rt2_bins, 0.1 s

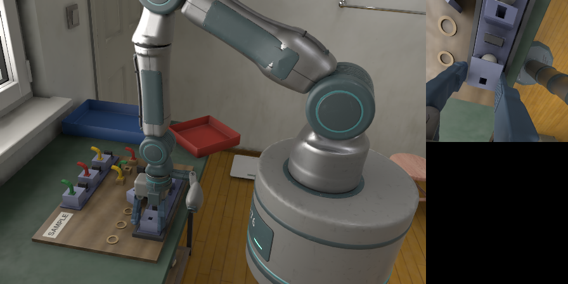R 371 -197 46, 0 1 -100, -93 36 1, 56. Base. Camera 436 630 777, -21 -85 -49, -98 20 7

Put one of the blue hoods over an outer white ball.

0 127 128 129 128 128 128 77 128 128 128
